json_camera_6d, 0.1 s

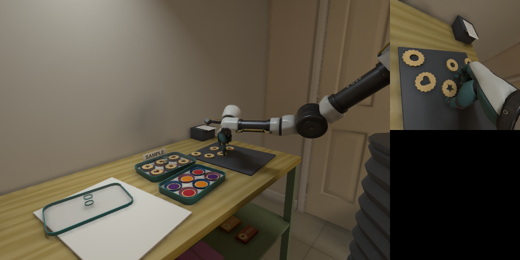R 137 98 1071, 3 97 26, -11 -25 96, 40, tips 15 9 124, 15 84 125, 6 43 74, -10 40 66, -21 39 59. Base. Camera 411, -3 -97 -26
{"arm": {"position": [0.137, 0.098, 1.071], "rotation": [-0.993, 0.056, -0.100, -0.111, -0.253, 0.961], "gripper": 0.040, "thumb": [0.015, 0.009, 0.124], "index": [0.015, 0.084, 0.125], "middle": [0.006, 0.043, 0.074], "ring": [-0.010, 0.040, 0.066], "little": [-0.021, 0.039, 0.059]}, "base": [0.000, 0.000, 0.000]}

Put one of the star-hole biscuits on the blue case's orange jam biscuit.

{"arm": {"position": [0.138, 0.109, 1.074], "rotation": [-0.993, 0.056, -0.101, -0.112, -0.254, 0.961], "gripper": 0.039, "thumb": [0.015, 0.009, 0.124], "index": [0.015, 0.084, 0.125], "middle": [0.006, 0.043, 0.074], "ring": [-0.010, 0.040, 0.065], "little": [-0.021, 0.039, 0.059]}, "base": [0.000, 0.000, 0.000]}
